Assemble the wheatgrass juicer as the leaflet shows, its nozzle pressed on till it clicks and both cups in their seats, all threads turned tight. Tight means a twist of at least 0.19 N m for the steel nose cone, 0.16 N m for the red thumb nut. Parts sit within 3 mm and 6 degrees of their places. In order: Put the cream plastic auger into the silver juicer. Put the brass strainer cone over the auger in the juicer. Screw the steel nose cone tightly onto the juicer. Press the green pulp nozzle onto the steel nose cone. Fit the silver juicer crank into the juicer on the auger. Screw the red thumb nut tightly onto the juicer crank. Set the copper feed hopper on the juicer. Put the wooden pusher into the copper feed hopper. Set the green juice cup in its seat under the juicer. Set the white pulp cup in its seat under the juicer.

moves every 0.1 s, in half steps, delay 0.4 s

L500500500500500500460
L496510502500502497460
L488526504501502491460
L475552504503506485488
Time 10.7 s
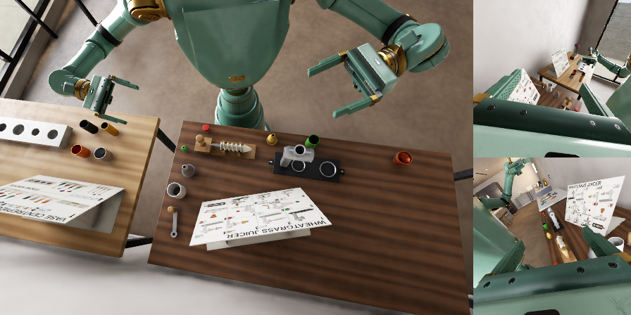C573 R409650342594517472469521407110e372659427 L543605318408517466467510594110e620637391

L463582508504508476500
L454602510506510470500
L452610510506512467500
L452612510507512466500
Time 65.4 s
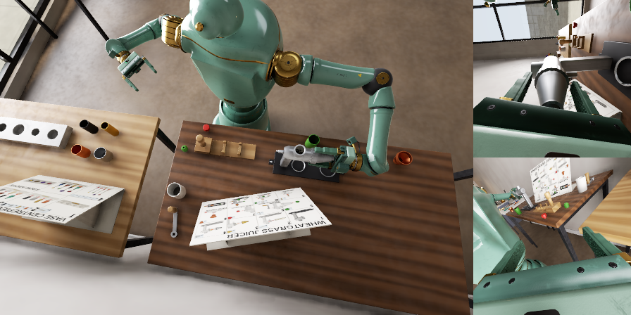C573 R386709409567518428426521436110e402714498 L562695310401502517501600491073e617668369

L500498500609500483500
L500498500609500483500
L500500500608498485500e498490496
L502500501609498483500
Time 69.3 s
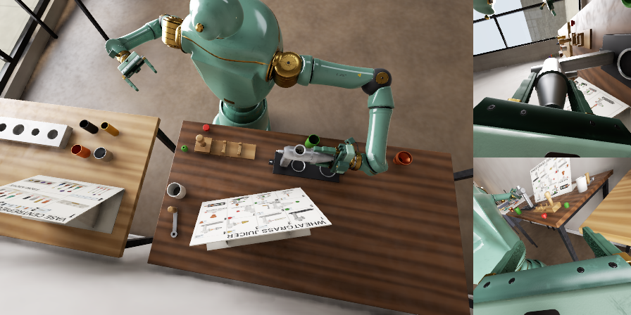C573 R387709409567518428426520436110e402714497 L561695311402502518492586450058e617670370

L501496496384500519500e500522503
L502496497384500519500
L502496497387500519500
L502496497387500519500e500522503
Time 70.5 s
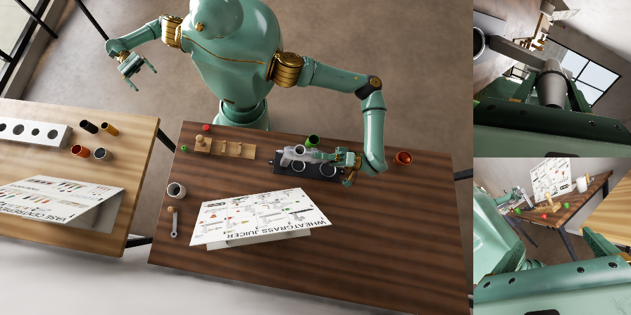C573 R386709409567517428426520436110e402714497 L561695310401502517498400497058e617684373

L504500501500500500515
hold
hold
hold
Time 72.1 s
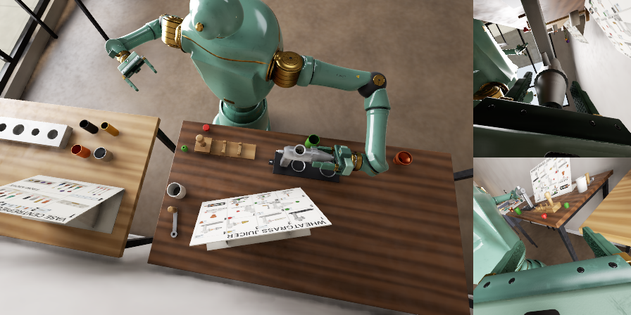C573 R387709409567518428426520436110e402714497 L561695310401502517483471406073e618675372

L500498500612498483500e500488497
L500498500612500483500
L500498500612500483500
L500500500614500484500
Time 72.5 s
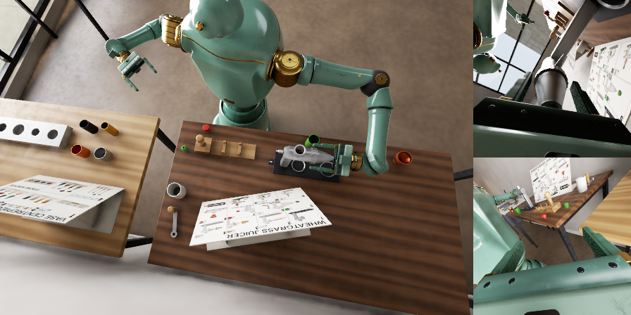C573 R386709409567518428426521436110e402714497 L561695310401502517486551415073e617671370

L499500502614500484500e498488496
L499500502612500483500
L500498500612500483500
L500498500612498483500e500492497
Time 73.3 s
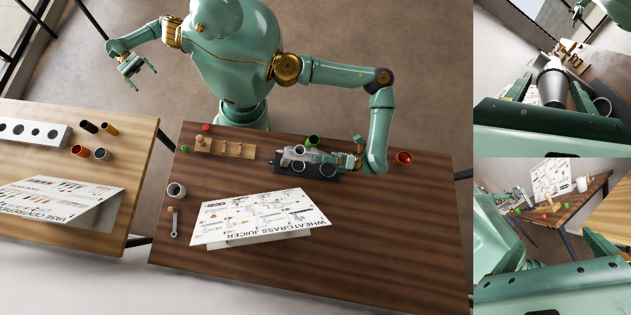C573 R386709409567517428426521436110e402714497 L561695310401502517511581558073e617666368

L502498501612498483500e498490499
L500498500612500483500
L500500500612500483500
L500500500615498482500
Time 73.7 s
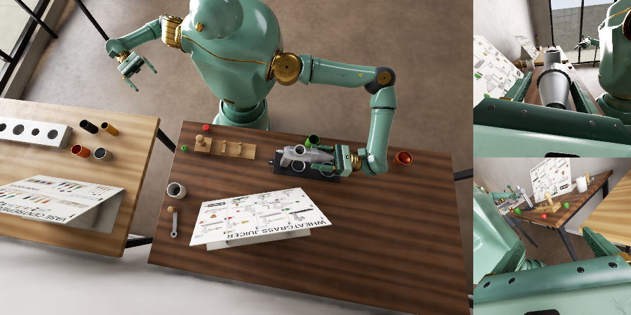C573 R386709409567518428426521436110e402714497 L561695310402501517517520596073e616664367

L499498502605498483500e498490499
L499498502566500490500
L500500500525500496500
hold
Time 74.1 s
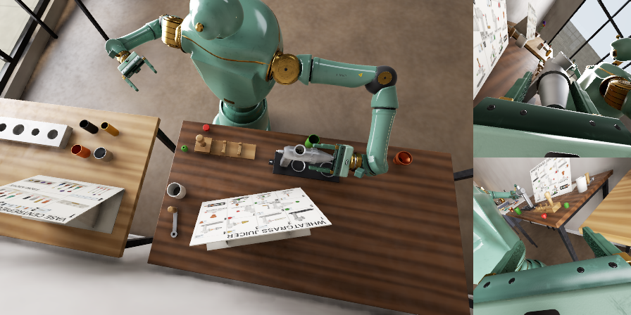C573 R386709409567518428426521436110e402714497 L561695310402501517513442580073e616661366

L502500501500500500460
L502498501499500502460
L500500500499500502460
L500502500500500500490
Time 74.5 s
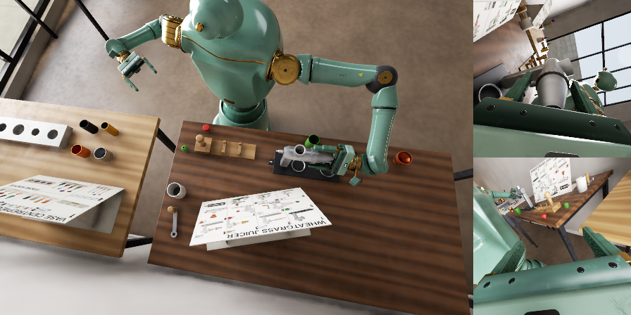C573 R386709409567518428426521436110e402714497 L561695310401502517507414550073e615660366

L500502500500500500490
L500502500500500500490
hold
hold
L500502500459500506500
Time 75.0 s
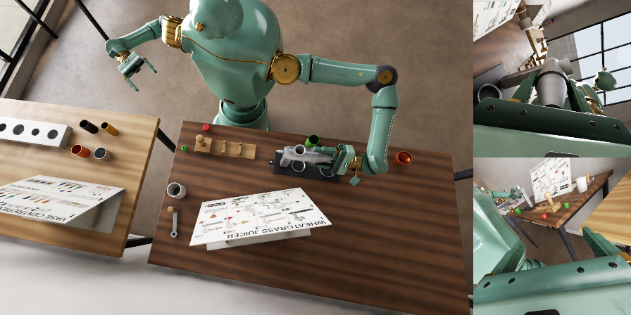C573 R386709409567517428426521436110e402714497 L561695311401501517508414551058e615660366

L500502500419500512500
L500502500399500515500
L501502498398500514500e504514505
L500504497399500515500
L500504497399500515500
L501504496398500514500
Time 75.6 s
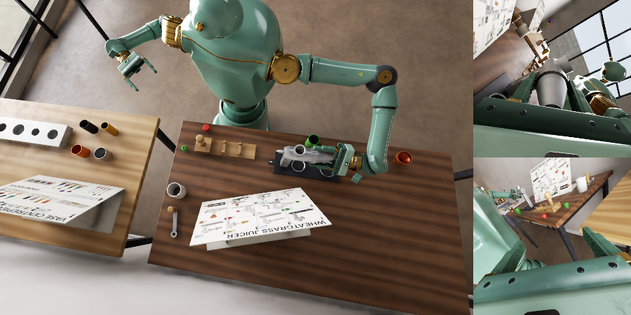C573 R386709409567517428426520436110e402714497 L561694311401501517513439578058e616661366

L501502496398500514500e503514507
L501502496398500514500
L501502496402500515500
L500502493419500512500
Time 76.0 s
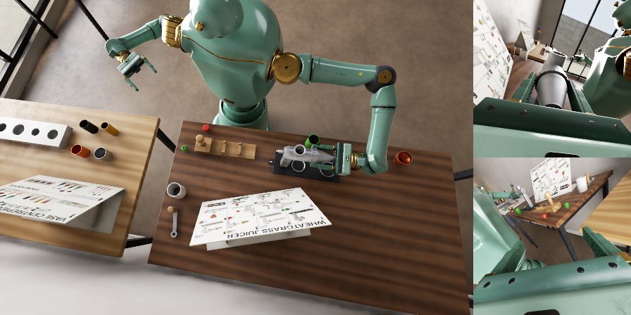C573 R386709409567517428426520436110e402714497 L561695311402501517517499598058e616663367

L500500493435500509500
L500500493444500507500
L500500493447500507500e502512504
L500500493447498507500
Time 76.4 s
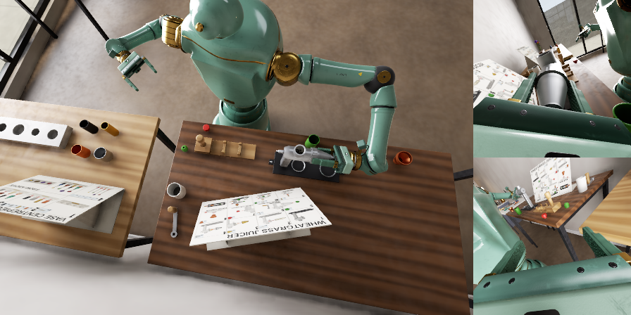C573 R387709409567517428426520436110e402714497 L561695311402501517514566574058e617665368

L500500493447498507500
L500500493445498508500
L500500493445498508500
L500500493444498507500
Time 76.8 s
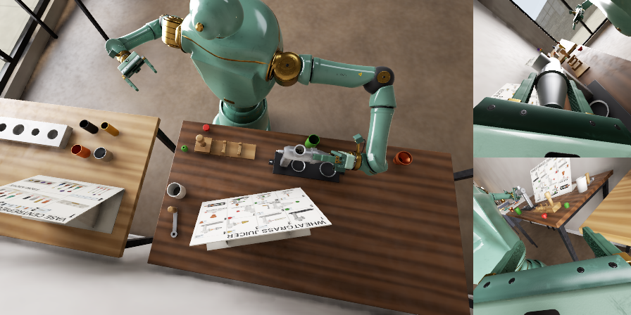C573 R386709409567517428426520436110e402714497 L561695311402501518507593535058e617667369

L500498493447498507500
L500498493459498506500
L500500500506500499500
hold
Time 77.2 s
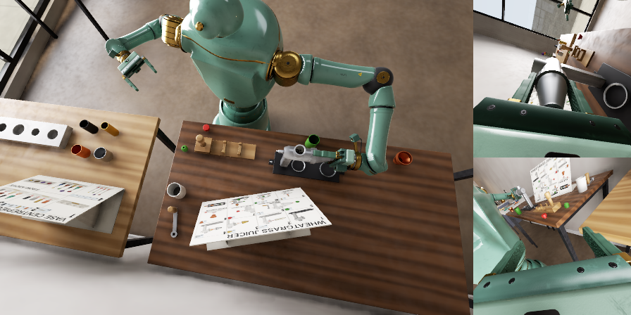C573 R386709409567517428426520436110e402714497 L561695311402501518502600503058e617668369

hold
hold
hold
L500500500500500500515
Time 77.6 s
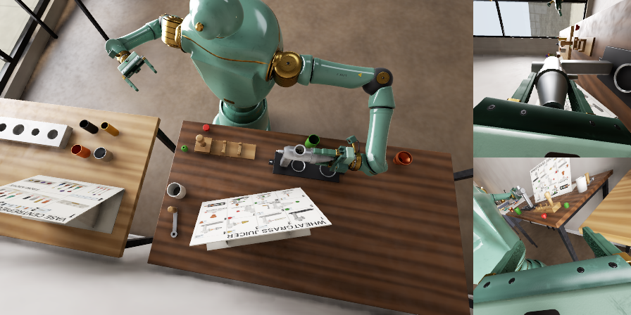C573 R386709409567518428426521436110e402714497 L561695311402501517498599487058e617668369

hold
hold
hold
hold
hold
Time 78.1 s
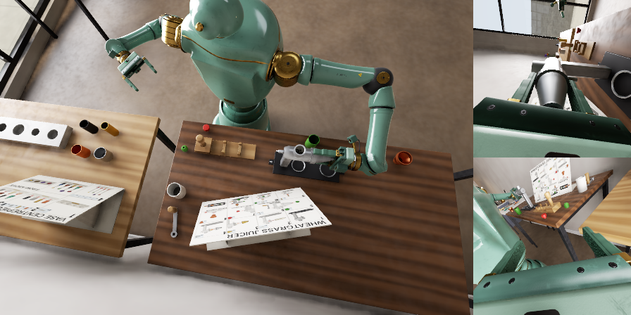C573 R386709409567518428426521436110e402714497 L561695311402501517499599488073e617668369

L500500500504500498500
L500500500531500495500
L500500500563500490500
L500498500582500487500
L500498500582500487500e499492502
L499500502556498493500
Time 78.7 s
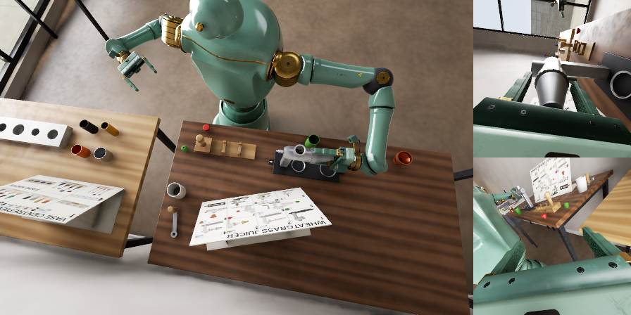C573 R386709409567518428426521436110e402714497 L561695311402501517501600496073e617667369

hold
L502498501503500500500
hold
L500500500500500500500
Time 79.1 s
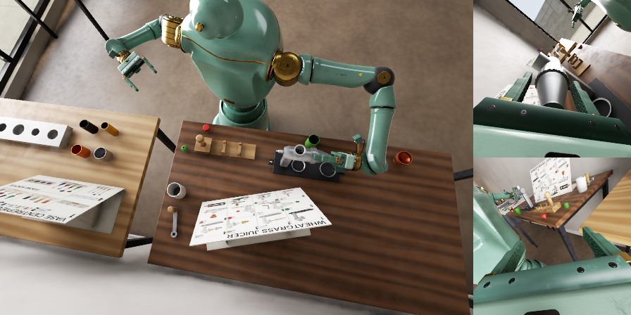C573 R386709409567518428426521436110e402714497 L561695311401501517509588547073e617666369

L503500500
L518500498
L541500494
L574498488
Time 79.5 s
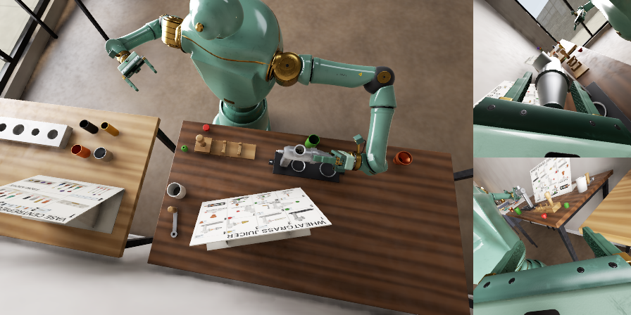C573 R386709409567518428426521436110e402714497 L561695311401501517509587549073e617665369

L601498485
L592500486
L566500490
L533500494
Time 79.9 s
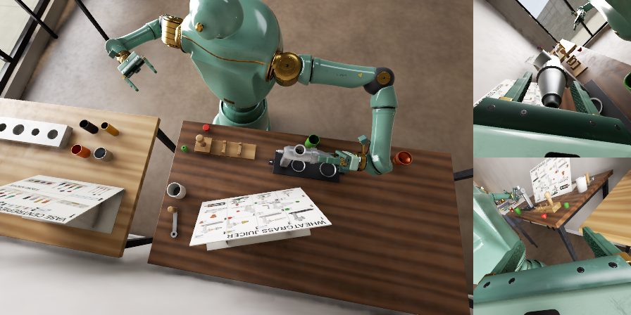C573 R386709409567517428426521436110e402714497 L567695310401501517509587549073e617666368

L511500498
L502498501
hold
hold
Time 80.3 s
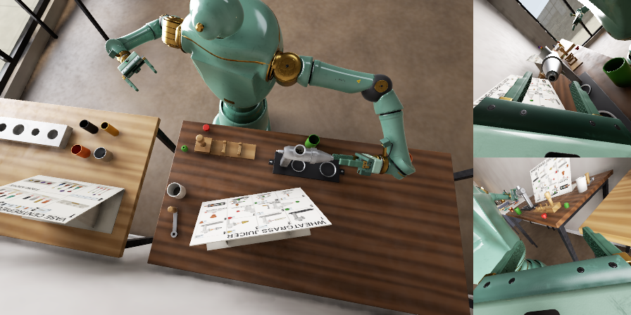C573 R387709409567518428426521436110e402714497 L584695307401502516510587549073e615668363

hold
R500496500 L499496502
R500482503e499486502 L500482503e500476497
R500466503e499470504 L500464503e499452494
R500452503499500502500e495458507 L500450503497500500500e499440494
R500444503e492458504 L500444500e498442496
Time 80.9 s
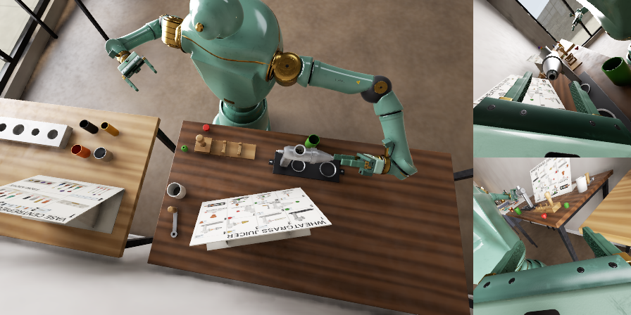C573 R386709409567518428426521436110e402714497 L584695307401501517510587549073e615668362

R500450500e494460505 L500450497e500450497
R500454500e495462504 L500456500e500454500
R500460500e495462504 L500460500e500460500
R500466500e495462504 L500464500501500498500e500462497
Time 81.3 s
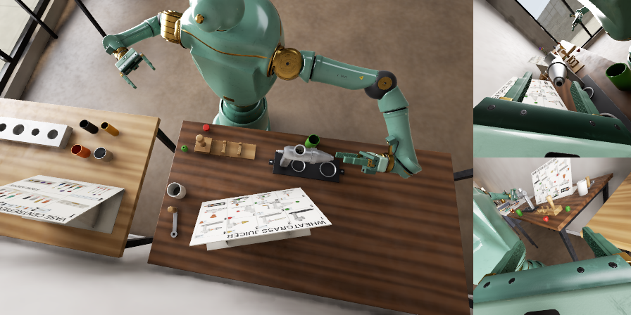C573 R387702409567517428426520436110e401709498 L584688308401501517509587548073e615660362

R500478497e498464503 L498478499e497470493
R498492499501500498500 L498492499e499484494
Le500496497
R500500500 L498500499
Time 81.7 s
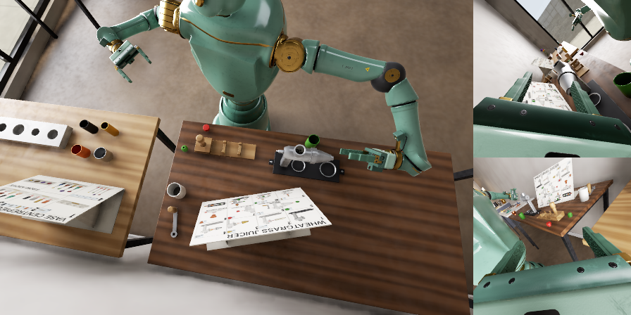C573 R387692409567518428426520436110e400701499 L585679308401501517509587548073e615650361

hold
hold
L502498501 B500499501
B499493505
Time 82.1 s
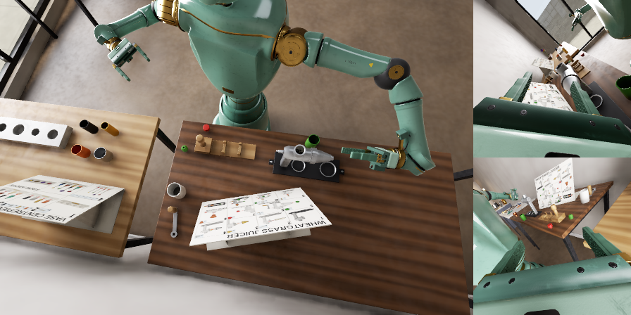C573 R386690409567517428426521436110e400696499 L584676307401502517510587549073e615647360

B497483512
B496473520
L497494505500500500500 B496464527
B495457532
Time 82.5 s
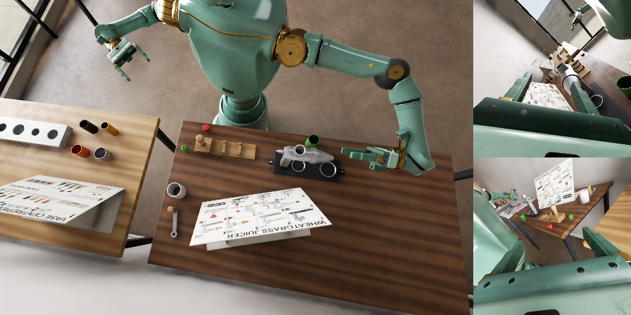C573 R386689409567518428426521436110e398696499 L584676307401502517510587549073e614646362

B494452535
B494450537
B494449538
L498500499 B494450536
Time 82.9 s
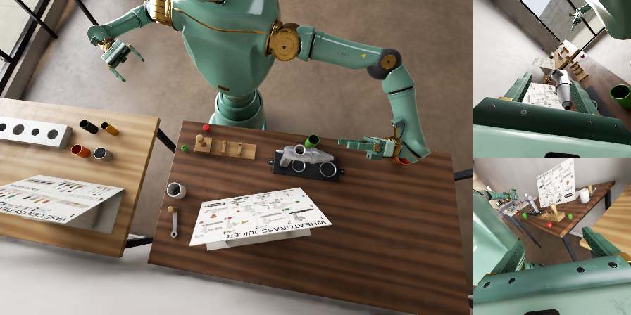C573 R378689408572518432430521431110e382696499 L582676320401501510506587549073e607647378

B494453534
B495460530
B496468524
B497477516
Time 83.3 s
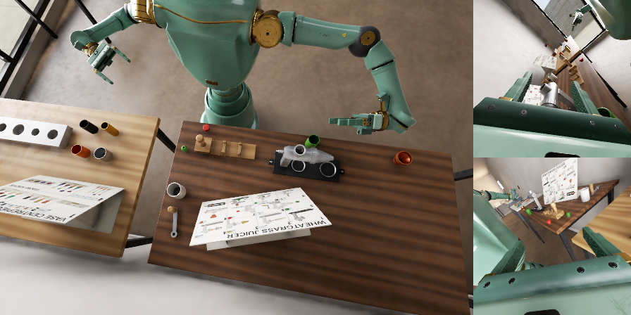C573 R365689407578517439437521425110e364696498 L576676338400501501502587550073e598647395

B498487509
hold
hold
hold
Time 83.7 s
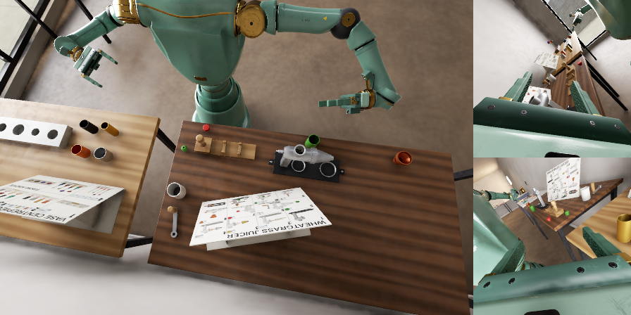C573 R353690404583517447444521420110e344696495 L570676354400502492497587550073e586647413

hold
hold
hold
hold
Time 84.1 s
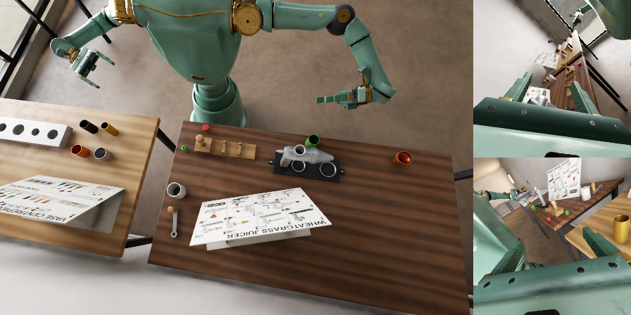C573 R351689404584518448445521419110e340696494 L569676357400501491496587550073e584647416

hold
hold
hold
L489492502493502507481e501508508
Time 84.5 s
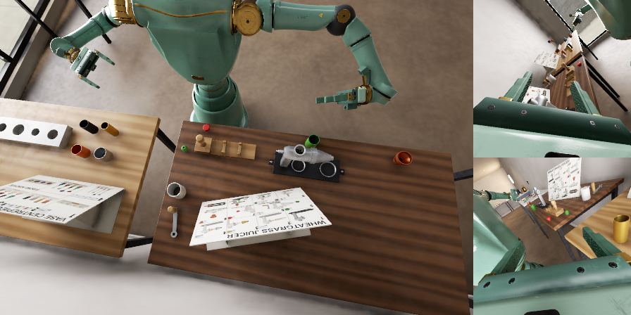C573 R351689404583518448445521419110e340696494 L568676357400501491497587550073e584647416

L473482501484504516500
L451468500472508529500
L436458501463510540500
L427450500457510548500
L422446500458508554500
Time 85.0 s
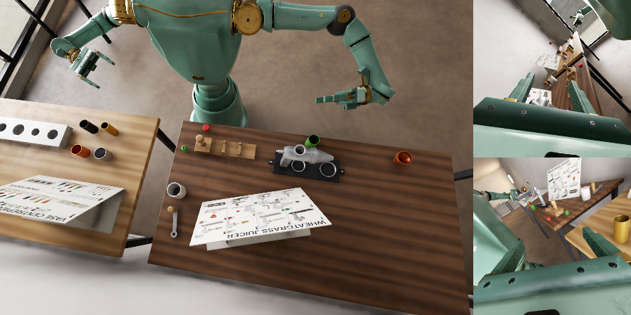C573 R351689404583518448445521419110e340696494 L566674357400496492493589545054e584648417

L422446500463502557500
L423448498469496559500
L425452496475490563500
L424458493480488564500
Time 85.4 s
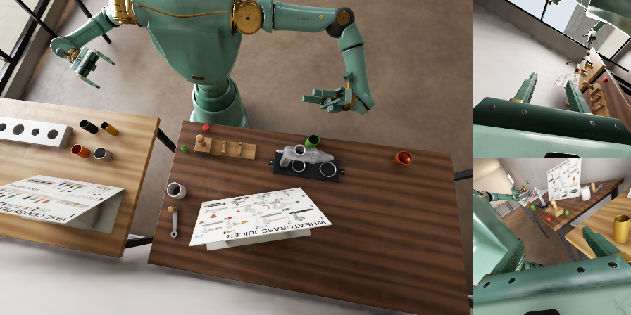C573 R351689404583518448445521419110e340696494 L553666357405467503469592523054e584649416

L425476492490482564500
L426494490498476562500
L428508491505474562500
L429518490511472561500
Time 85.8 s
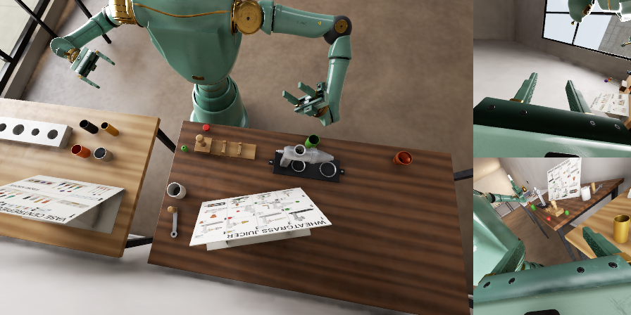C573 R351689404583518448445521419110e340696494 L537655356428431511431572503054e583654413

L429526487520470558500
L430532485527470553500
L431538486535472548500
L433542485540472547500
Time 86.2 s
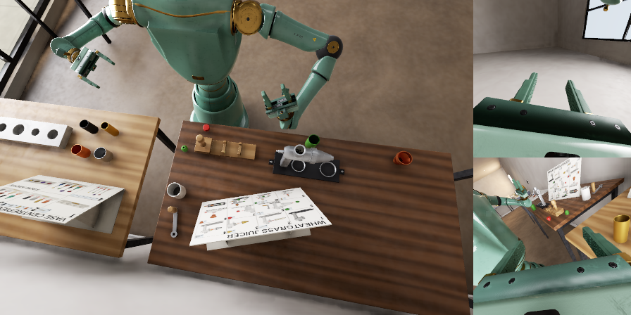C573 R351689404583518448445521419110e340696494 L519654354471404501405529486054e577671401

L431544484545472544500
L431546484550476537500
L430548485555480533500
L430550485559482531500e387574497
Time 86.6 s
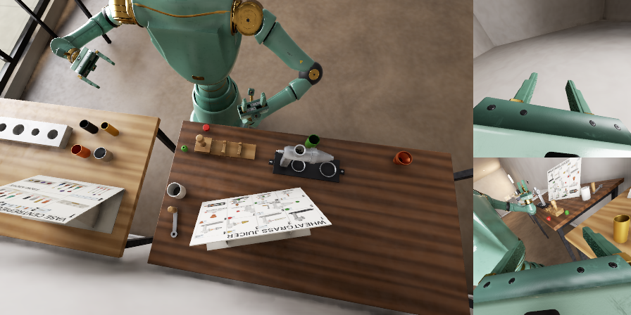C573 R351689404583518448445521419110e340696494 L507660351506402479405501470054e567687394

L428550484561486528500
L425550485561490525500
L426552487563496522500
L425554489565502518500
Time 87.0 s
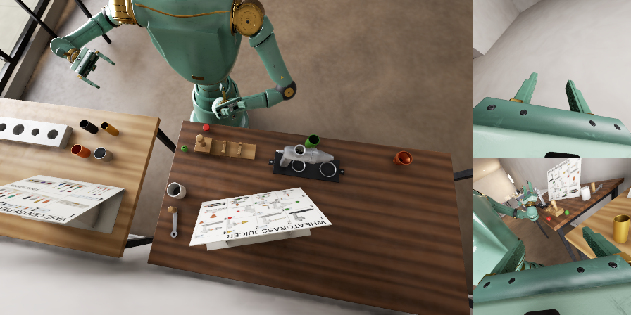C573 R351689404583518448445521419110e340696494 L492670348538422450413490451054e546707391

L423554488567506520500
L420554488565510518500
L416554491563518517500
L415556492562524516500
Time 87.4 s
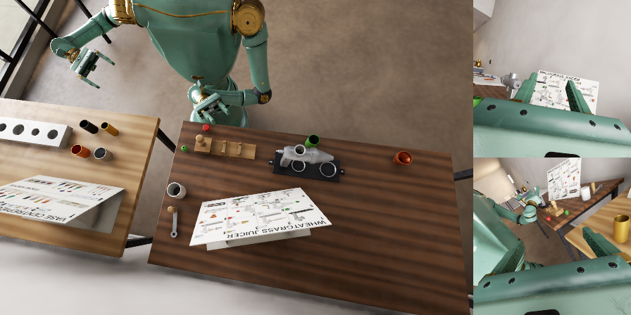C573 R351690404583518448445521419110e340696494 L476680345552459425418500443054e521720394

L414556494562528516500
L416558495559532517500e437492520
L423564498555536519500e467494506
L432572499550540523500e492500504
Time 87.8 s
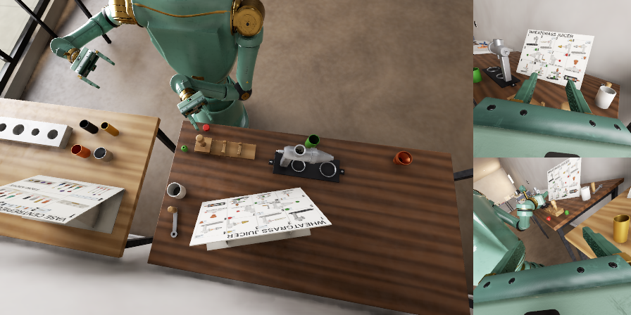C573 R351689404583518448445521419110e340696494 L457693342545511411411516457054e493724404

L444576500544544524500
L452576503540544523500
L466560503531534519500
L479540502521524515500
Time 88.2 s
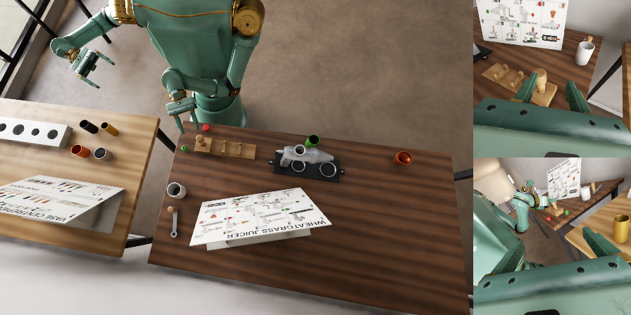C573 R351690404583517448445521419110e340696494 L442705342523546415403517483054e485723407

L492520501
L500506500503504502500
hold
hold
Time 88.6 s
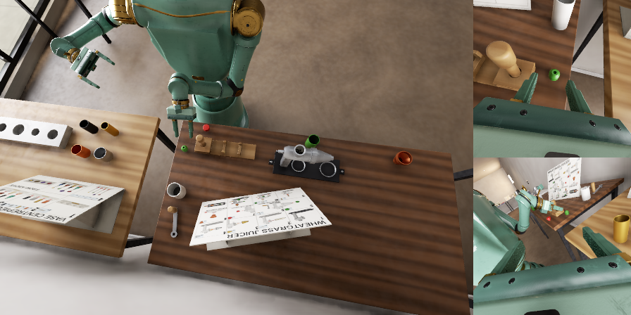C573 R351689404583518448445521419110e340696494 L433719342494569427401504513054e488725408

L500508490
L498518482
L497530469
L495538462
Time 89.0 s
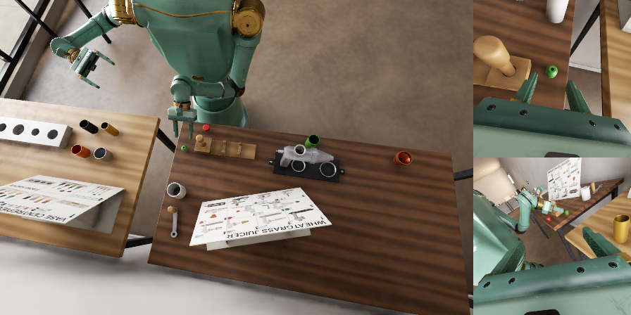C573 R351689404583517448445521419110e340696494 L432720342489571430401501516054e490725407

L496536463
L496530471499500502500
L497520481
L498512489
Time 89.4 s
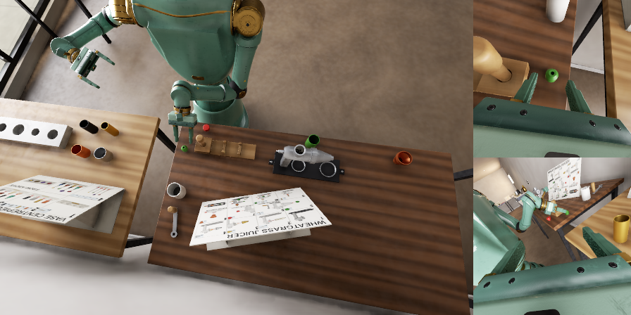C573 R351689404583517448445521419110e340696494 L431725337490571430401502516054e492724404

hold
L501500498
hold
L500498500500500500460
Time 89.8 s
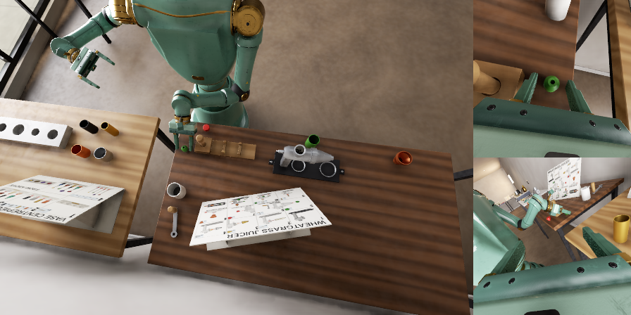C573 R351689404583518448445521419110e340696494 L430731332489570430401501516054e495723400

L500498500500500500460
L500498500500500500460
L502500501500500500490
L502500501500500500490
L502500501500500500490
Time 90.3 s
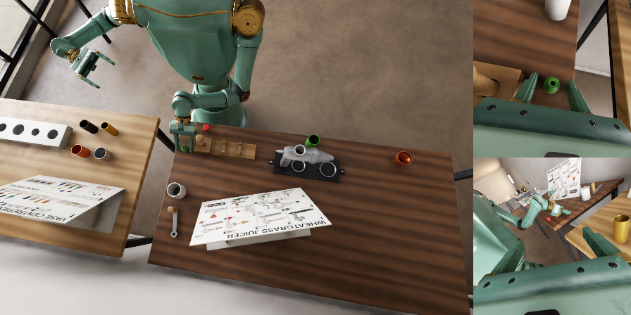C573 R351689404583517448445521419110e340696494 L430731331489570430401501516046e496723399

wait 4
L500498500e510494482
Le526482455
L499498502e536470437
Le536462430
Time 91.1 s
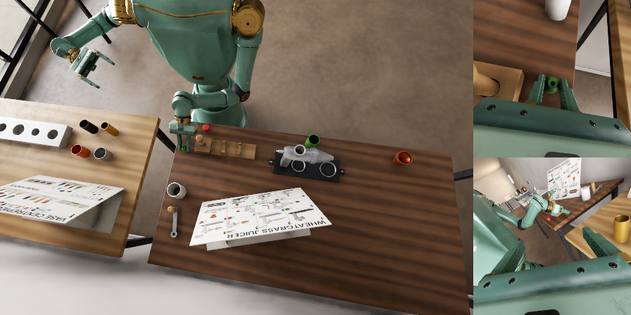C573 R351689404583517448445521419110e340696494 L430731331489570430401501516027e496723399

Le534456431
L500500500e529450430
R500498500500500500470 Le525444432
R501490506502502501500 L500492500503500500500e514456451
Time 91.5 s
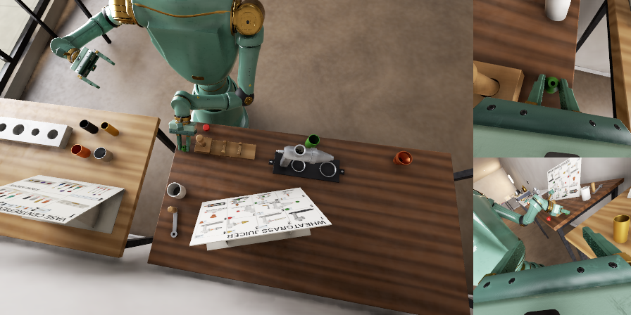C573 R351689404583517448445521419110e340696494 L430731331490570429401501516027e502718388

R501478516502506504500 L500478500
R504456532504512508500 L499456502507500505500
R506434548506518512500 L498434499511500508500
R506418558507524515500 L499418494523500516500
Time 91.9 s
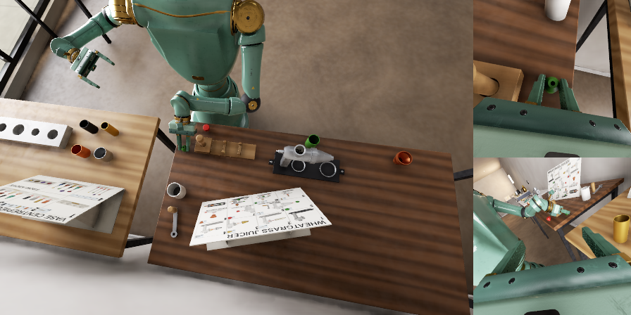C573 R351689404583518447445521419080e340696495 L430731331490570429401502516027e507708375

R505412562509524516500 L495412489534500524500
R507412561510524514500 L494416488538500529500
R506416558508522513500 L494426488537500528500
R506432548506518512500 L495434489534500524500
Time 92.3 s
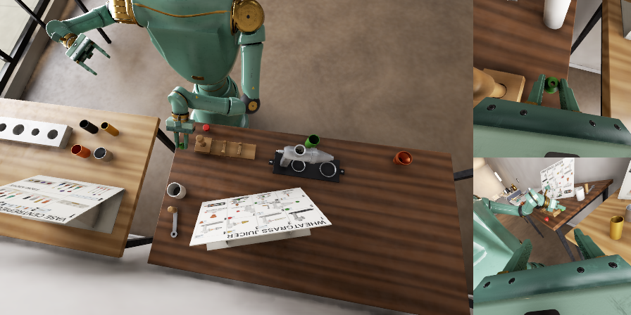C573 R352679411576525440435520426080e344695500 L430721331487574434401496516027e506706374

R505452535504512508500 L496438492533500523500
R502472518 L494442491530500523500
R501488506500502500500 L494446491527500521500
L496446492527502521500e497468481
